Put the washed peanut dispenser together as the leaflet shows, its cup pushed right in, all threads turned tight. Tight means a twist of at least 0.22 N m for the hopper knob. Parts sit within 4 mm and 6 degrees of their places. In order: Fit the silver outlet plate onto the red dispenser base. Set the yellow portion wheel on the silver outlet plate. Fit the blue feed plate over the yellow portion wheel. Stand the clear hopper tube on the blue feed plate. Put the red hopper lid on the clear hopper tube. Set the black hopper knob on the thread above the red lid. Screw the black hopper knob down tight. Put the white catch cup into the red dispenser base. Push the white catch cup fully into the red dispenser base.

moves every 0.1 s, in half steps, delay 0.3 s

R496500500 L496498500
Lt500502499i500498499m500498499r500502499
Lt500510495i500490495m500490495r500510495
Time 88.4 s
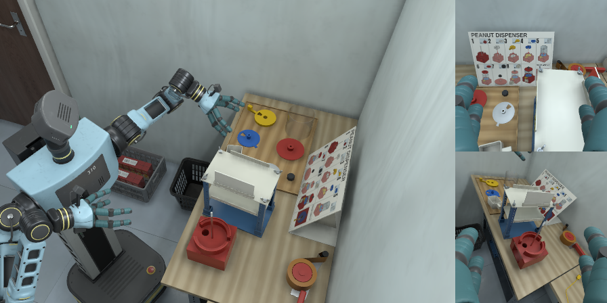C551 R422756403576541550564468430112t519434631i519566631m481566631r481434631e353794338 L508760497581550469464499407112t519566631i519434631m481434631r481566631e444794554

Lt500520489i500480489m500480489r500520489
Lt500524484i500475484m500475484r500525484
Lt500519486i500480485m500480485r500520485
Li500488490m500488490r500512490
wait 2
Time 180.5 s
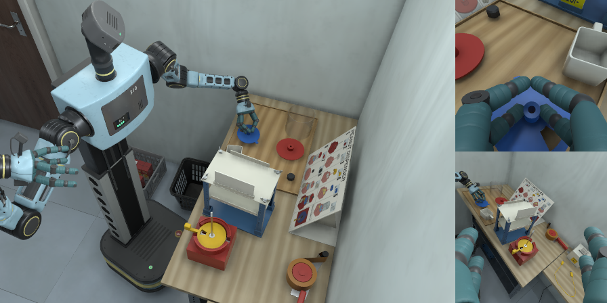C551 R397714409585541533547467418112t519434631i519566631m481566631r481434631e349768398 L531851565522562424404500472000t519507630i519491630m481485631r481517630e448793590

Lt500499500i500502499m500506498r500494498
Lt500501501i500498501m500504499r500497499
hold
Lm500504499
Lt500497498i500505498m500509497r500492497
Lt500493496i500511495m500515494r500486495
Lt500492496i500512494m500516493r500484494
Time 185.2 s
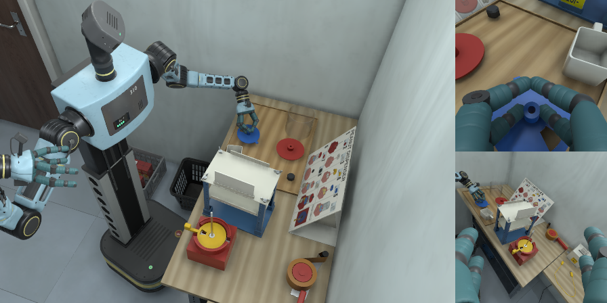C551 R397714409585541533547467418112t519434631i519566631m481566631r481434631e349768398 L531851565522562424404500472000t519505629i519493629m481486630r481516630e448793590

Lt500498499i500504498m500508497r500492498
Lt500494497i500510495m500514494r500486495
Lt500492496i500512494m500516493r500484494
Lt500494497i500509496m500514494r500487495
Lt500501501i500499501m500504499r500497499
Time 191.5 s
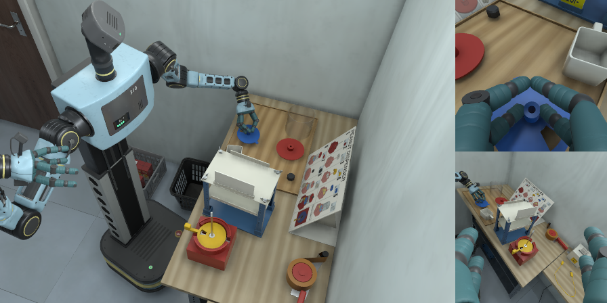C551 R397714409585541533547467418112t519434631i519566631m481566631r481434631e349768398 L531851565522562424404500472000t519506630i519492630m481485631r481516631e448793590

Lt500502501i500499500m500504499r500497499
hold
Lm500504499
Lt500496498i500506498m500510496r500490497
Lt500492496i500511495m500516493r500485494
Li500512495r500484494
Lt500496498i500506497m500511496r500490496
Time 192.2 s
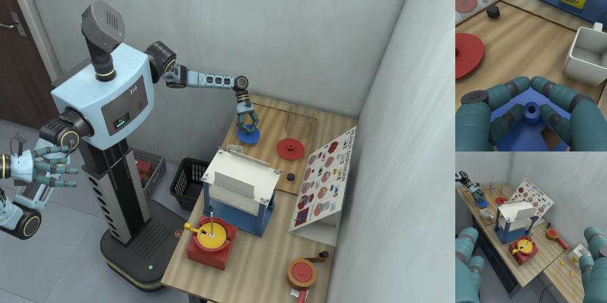C551 R397714409585541533547467418112t519434631i519566631m481566631r481434631e349768398 L531851565522562424404500472000t519507630i519492629m481485631r481516630e448793590

Lt500501501i500498501m500503499r500497499
hold
Lt500501500
Lt500499499i500502499m500507498r500493498
Lt500494497i500509496m500513495r500487496
Lt500492496i500512494m500516493r500484494
Lt500495498i500507497m500512496r500488496
Lt500501501i500499501m500504499r500497499
Lt500502501i500498501
Li500499500
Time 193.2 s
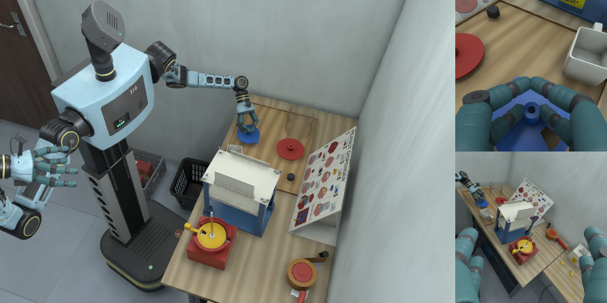C551 R397714409585541533547467418112t519434631i519566631m481566631r481434631e349768398 L531851565522562424404500472000t519505629i519493629m481486630r481516630e448793590

Lt500499499i500502499m500506498r500494498
Lt500494497i500508496m500512495r500488495
Lt500492496i500512494m500516493r500484494
Li500511495
Lt500500501i500501500m500505498r500495498
Lt500502501i500498501m500503499r500497499
hold
Lm500504499
Lt500496498i500506497m500510496r500490497
Lt500492496i500512494m500516493r500484494
hold
Lt500498499i500503499m500508497r500493497
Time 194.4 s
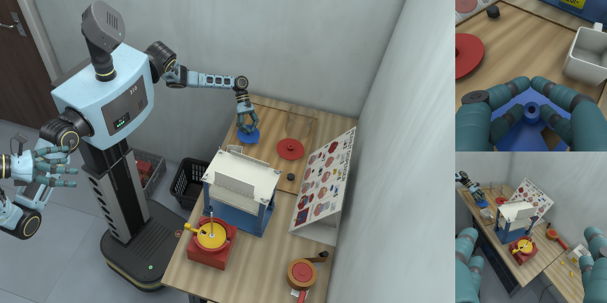C551 R397714409585541533547467418112t519434631i519566631m481566631r481434631e349768398 L531851565522562424404500472000t519507630i519491630m481485631r481517631e448793590

Lt500501501i500498501m500504499r500497499
hold
Lm500504499
Lt500498499i500504498m500508497r500492497
Lt500494497i500510495m500514494r500486495
Lt500492496i500512494m500516493r500484494
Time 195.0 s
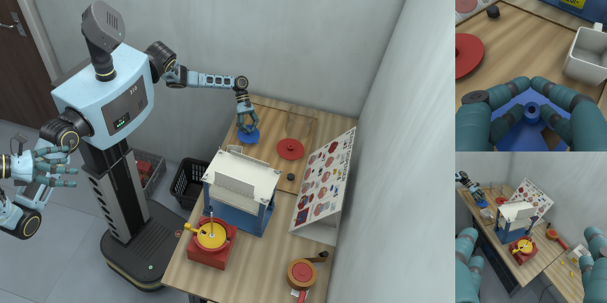C551 R397714409585541533547467418112t519434631i519566631m481566631r481434631e349768398 L531851565522562424404500472000t519506630i519491629m481485631r481517631e448793590

Lt500497499i500505498m500509497r500491497
Lt500501501i500498501m500503499r500497499
hold
Lm500504499
Lt500498499i500503499m500507498r500493498
Lt500494497i500509496m500513495r500487496
Lt500492496i500512494m500516493r500484494
Lt500495498i500507497m500512495r500489496
Lt500501501i500499501m500504499r500497499
hold
Lt500501500i500499500
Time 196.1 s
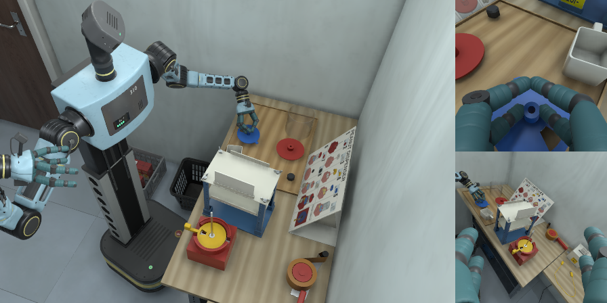C551 R397714409585541533547467418112t519434631i519566631m481566631r481434631e349768398 L531851565522562424404500472000t519505629i519493629m481486631r481516631e448793590

Lt500500499i500501499m500505498r500495498
Lt500495497i500507496m500511495r500489496
Lt500492496i500512494m500516493r500484494
Lt500493497i500510495m500515494r500485494
Lt500500501i500500501m500504499r500496499
Lt500501501i500498501m500503499
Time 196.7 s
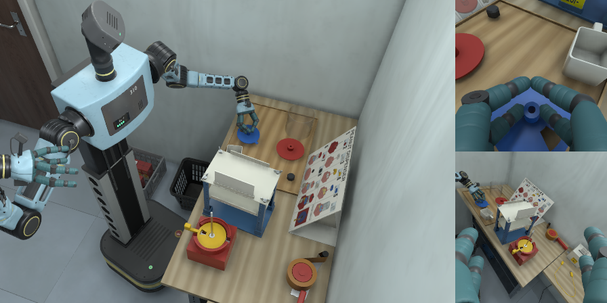C551 R397714409585541533547467418112t519434631i519566631m481566631r481434631e349768398 L531851565522562424404500472000t519506629i519492629m481486631r481516631e448793590

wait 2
Lt500497499i500506498m500509497r500491497
Lt500493496i500512495m500515494r500485494
Lt500492496i500512494m500516493r500484493
Lt500496498i500506497m500511496r500490496
Lt500501501i500499500m500504499r500497499
Lt500502501
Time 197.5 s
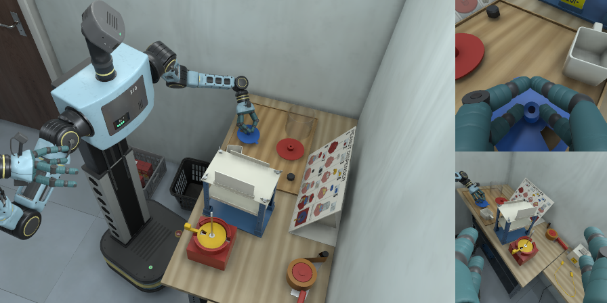C551 R397714409585541533547467418112t519434631i519566631m481566631r481434631e349768398 L531851565522562424404500472000t519505630i519493629m481486631r481516631e448793590

Li500499500
Lt500500499i500501500m500505498r500495499
Lt500495497i500507497m500511495r500489496
Lt500492496i500512495m500516493r500484494
Lt500493497i500510495m500514494r500485494
Lt500500501i500500501m500504499r500495499
Lt500501501i500498501m500503499r500496499
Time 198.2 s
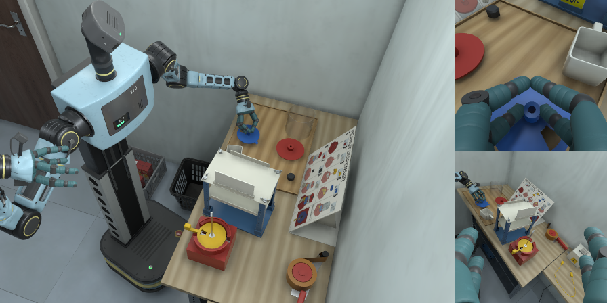C551 R397714409585541533547467418112t519434631i519566631m481566631r481434631e349768398 L531851565522562424404500472000t519506629i519492629m481486631r481517631e448793590

hold
Li500501499m500505498r500494498
Lt500495497i500508496m500511495r500488495
Lt500492496i500512494m500516493r500484493
Lt500494497i500509496m500514495r500486495
Lt500501501i500499501m500503499r500497499
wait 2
Lt500499499i500501499m500505498r500495498
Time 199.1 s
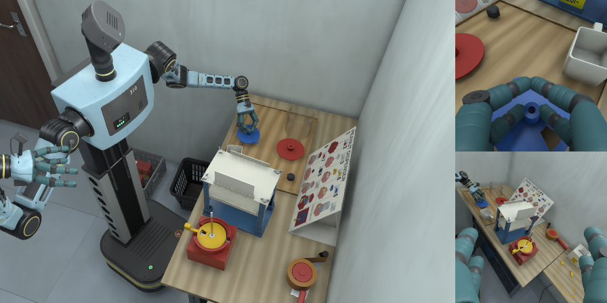C551 R397714409585541533547467418112t519434631i519566631m481566631r481434631e349768398 L531851565522562424404500472000t519505629i519493629m481486631r481516631e448793590

Lt500495497i500508496m500512496r500488496
Lt500492496i500512494m500516494r500484494
Lt500494498i500509496m500514495r500486495
Lt500501501i500499501m500503499r500497499
hold
Lt500501500i500499500
Lt500499499i500501499m500505498r500495498
Lt500495497i500508496m500512495r500488496
Lt500492496i500512494m500516493r500484494
Lt500494498i500510496m500514495r500486495
Lt500501501i500499501m500504499r500497499
